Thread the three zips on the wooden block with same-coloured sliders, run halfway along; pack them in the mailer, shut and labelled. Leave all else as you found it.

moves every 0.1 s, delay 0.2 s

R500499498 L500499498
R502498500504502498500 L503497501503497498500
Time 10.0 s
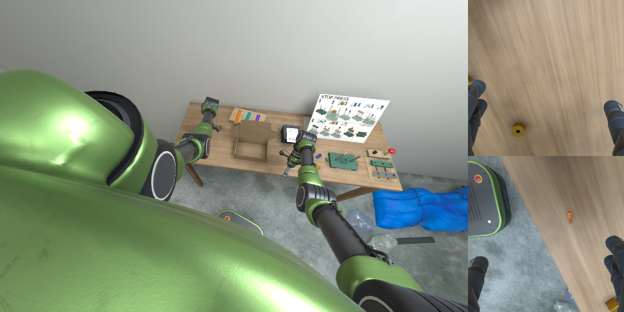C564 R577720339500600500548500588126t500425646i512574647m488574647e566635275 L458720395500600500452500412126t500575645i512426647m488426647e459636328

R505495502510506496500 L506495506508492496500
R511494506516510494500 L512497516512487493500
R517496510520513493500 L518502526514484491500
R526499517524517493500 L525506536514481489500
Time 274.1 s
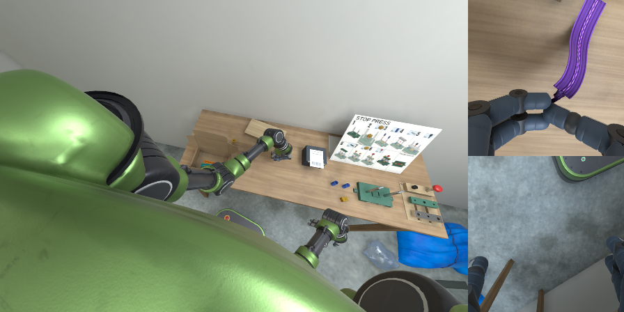C564 R616733250501600499432502573126t500425646i512574647m488574646e539653211 L567714348505600496597494475000t500506628i512496630m488497629e482647298

L533486447501543501500
L533484446501543501500
L533483445500541500500
R499498500 L533482445500539500500
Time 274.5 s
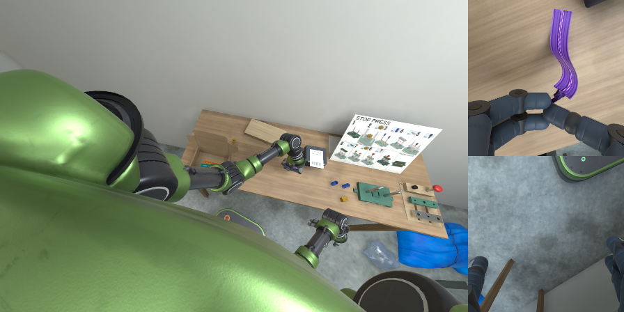C564 R616733250501600499432502573126t500425646i512574647m488574646e539653211 L578710330502600497573496432000t500506628i512496630m488497629e491643298

R498493506503499503500 L531484449500535501500
R496487514505497505500 L528487454500532501500
R494478528507495507500 L521492463500528501500
R491473541508494507500 L512498474500524501500
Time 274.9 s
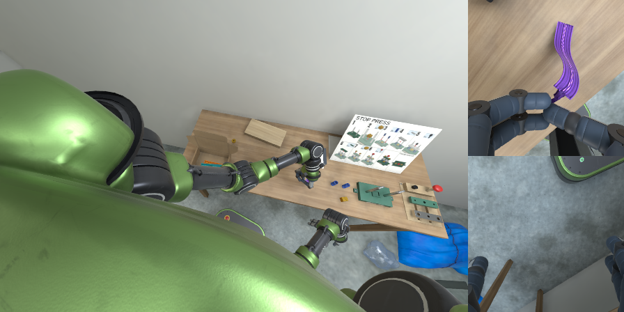C564 R616733251500600500431500573126t500425646i512574647m488574646e539653211 L590705313500600497537497407000t500506628i512496630m488497629e503637296

R489472553507492505500 L497513491500516500500
R488474560504491503500 L483528506
R489478564501491500500 L471538516499503500500
R488481565499491497500 L467541520
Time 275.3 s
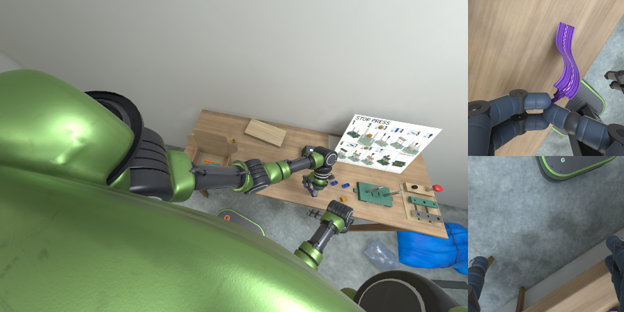C564 R613724265493599508426489567126t500425646i512574647m488574646e542654213 L593706305498600498512498401000t500506628i512496630m488497629e513630295

R487485563496492495500 L465540522
R485487557495492493500 L464539522
R485492545494494493500 L464535522
R485496531495496494500 L466528521
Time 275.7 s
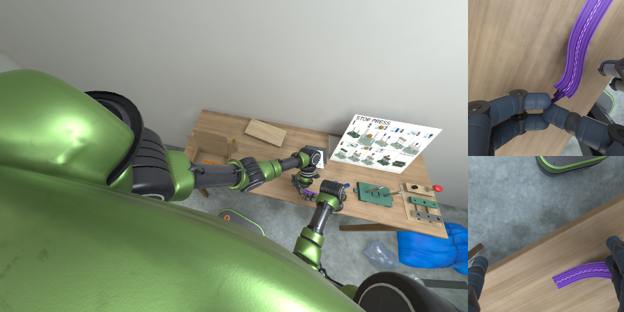C564 R610718286496600505420494559126t500425646i512574647m488574646e550654220 L583719312498600497510497401000t500506628i512496630m488497629e509633297

R489499517496498496500 L471519517
L477511514
L486505508
L492502504
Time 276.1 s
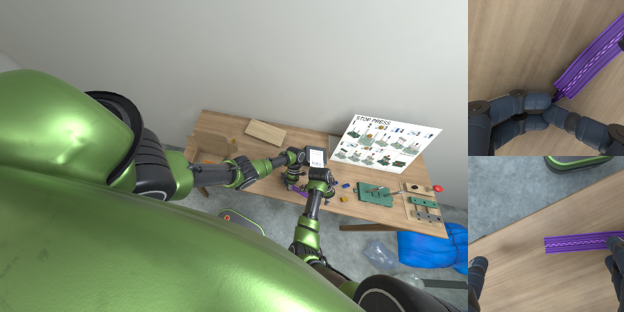C564 R606717296502600498417503555126t500425646i512574647m488574646e554654228 L572729318498600497510497401000t500506628i512496630m488497629e504636300

hold
hold
hold
hold
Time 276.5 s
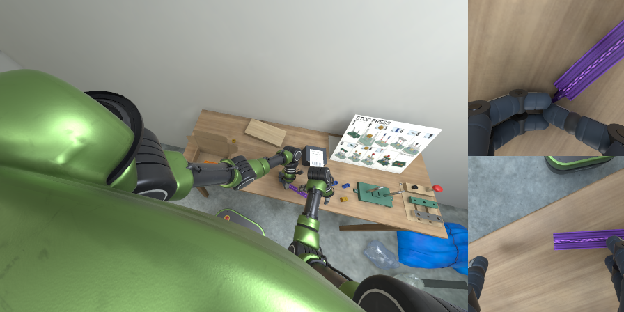C564 R605717297502600498417503555126t500425646i512574647m488574646e554654229 L570730320498600497510497401000t500506628i512496630m488497629e501637301

Lt500502502i500498502m500498502
Lt500515510i500482512m500481512
Lt500536516i500463516m500467515
L498500499t500542516i500460516m500463515
Lt500542510i500455510m500459509
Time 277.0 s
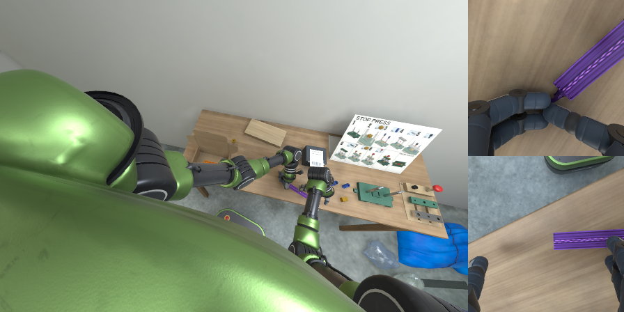C564 R606717297502600498417503555126t500425646i512574647m488574646e555654229 L570729320498600497510497401000t500507630i512494632m488494632e502637301

Lt500536504i500456504m500461504
Lt500531499i500457500m500459500
Lt500514499i500455499m500459499
Lt500497501i500459497m500464498
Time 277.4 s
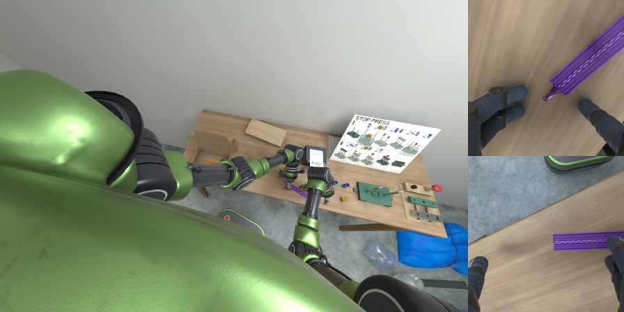C564 R606717298502600499417503555126t500425646i512574647m488574646e556654230 L572726321499600497510497401057t500545645i512472643m488470644e502638301

Lt500488502i500466496m500474497
Lt500495501i500482500m500498500
Lt500489503i500513503m500518504
Lt500481503i500532504m500528505
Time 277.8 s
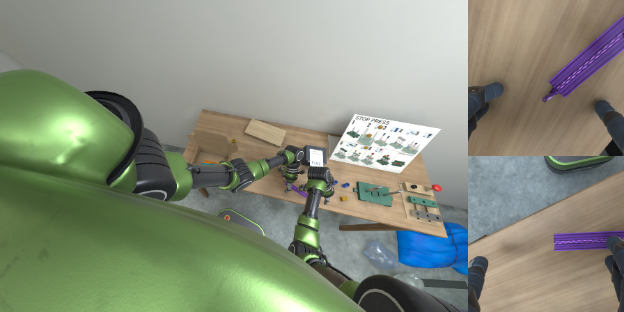C564 R606717298502600499417503555126t500425646i512574647m488574646e555654230 L572726321500600500510500401114t500563644i512438644m488426643e501638300

Lt500477503i500534504m500529505
hold
Lt500482502
L494513495m500518502
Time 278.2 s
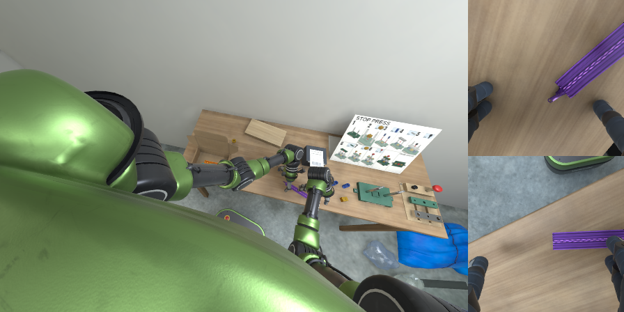C564 R606717297502600498417503555126t500425646i512574647m488574646e555654230 L572726322499600499510499401106t500559645i512438644m488435645e501638301

L494511495
L494508495t500487500m500517501
L493504495t500487500m500516501
L493502496498498501500
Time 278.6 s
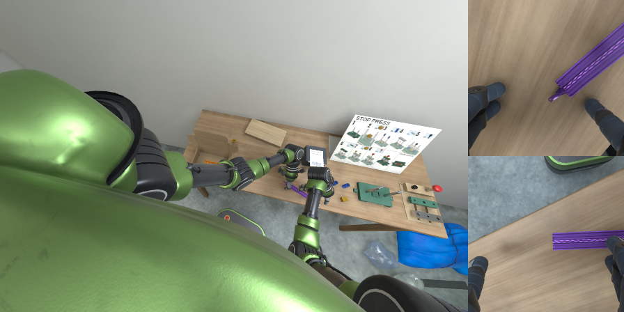C564 R606717297502600498417503555126t500425646i512574647m488574646e555654230 L572726322499600499511499401089t500552646i512449646m488443646e501638301

L492501497498494501500t500494499i500506501
R496500501 L491500499498490501500t500500499i500500501m500505500
R491502504 L491499500499488501500t500504499i500496500m500500501
R484505509 L490498503500487501500t500512500i500489500m500492500
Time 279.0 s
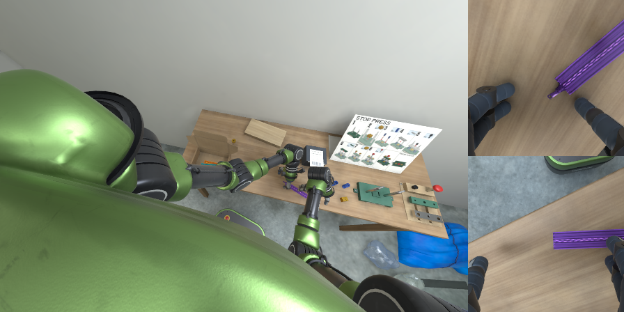C564 R606717297502600498417503555126t500425646i512574647m488574646e554654229 L570725321499600499512499401067t500540646i512458646m488454647e498639299

R479507513 L490498505500486501500t500511500i500488500
R477508514 L490497506501485500500i500492500
R480508513 L490497506501485500500i500498500m500498499
R485506509 L488497506501484500500
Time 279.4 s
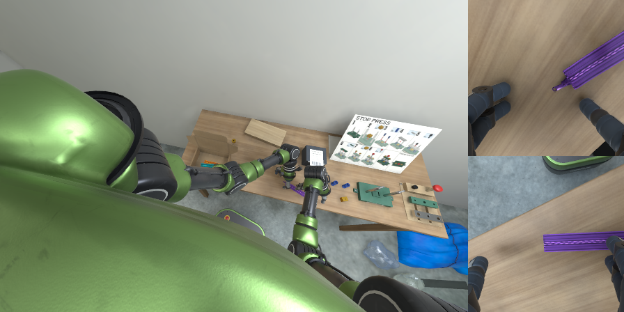C564 R602719299502600498417503555126t500425646i512574647m488574646e554654230 L567725322497600499527499404081t500549646i512451647m488451647e494642297

L487496507501483501500
L486496508502481501500i500501500
L485497508502480501500
L486497508502480500500
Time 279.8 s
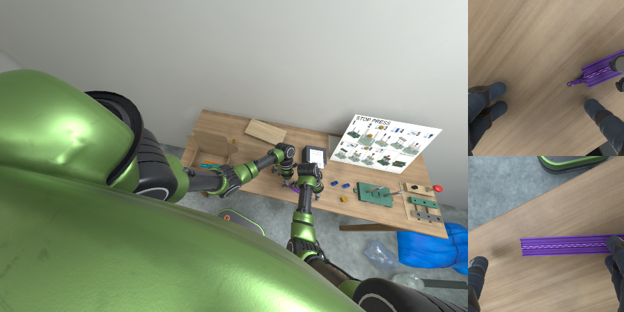C564 R596721303502600498417503555126t500425646i512574647m488574646e555654232 L564724324497600499544500410086t500552645i512448647m488449646e488646295

L487497508502482500500
L489498506502484500500
L490498506502485500500
L491498505502486500500
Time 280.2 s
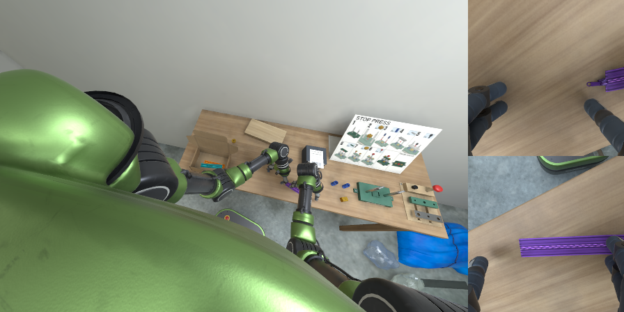C564 R596721303502600498417503555126t500425646i512574647m488574646e555654232 L559723327496600500563502423086t500552645i512449647m488449646e481649292

L492498504502486500500
L494499503502487500500
L495499502502488500500
L496499501501490500500
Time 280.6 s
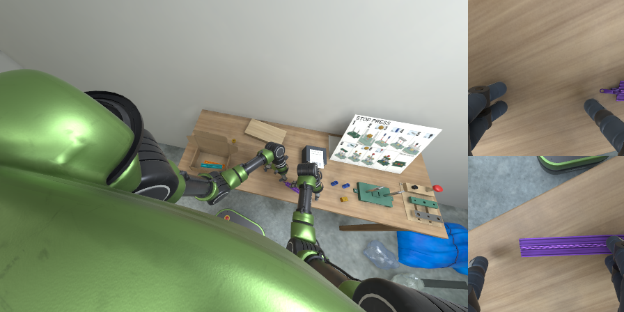C564 R596721303502600498417503555126t500425646i512574647m488574646e555654232 L556722329496600502575504434086t500552645i512449647m488449646e477650290

hold
hold
hold
hold
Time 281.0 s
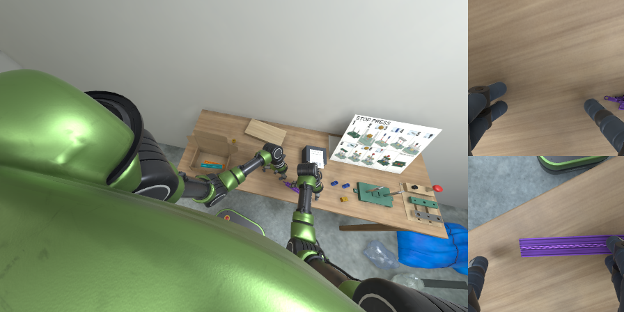C564 R596721303502600498417503555126t500425646i512574647m488574646e555654232 L555722330496600503583505444086t500552645i512449647m488449646e474651288

R493503504 L500500500
R488506508500501500500 L501501501500501500500
R486507510 L501502501
R488506508 L501503500
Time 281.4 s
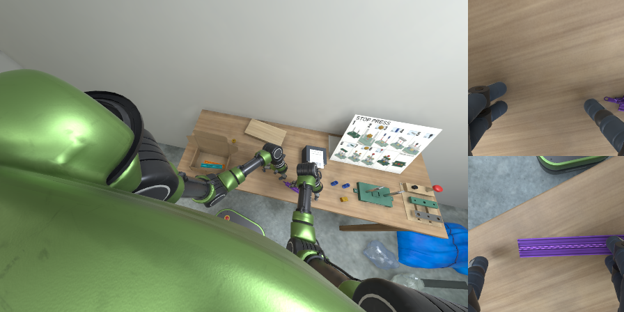C564 R595722304502600498417503555126t500425646i512574647m488574646e555654232 L555722330496600503583505445086t500552645i512449647m488449646e474651288

R492505505 L500504499
R495505502 L500504499
R497504500 L500504499
R499504499 L500503499
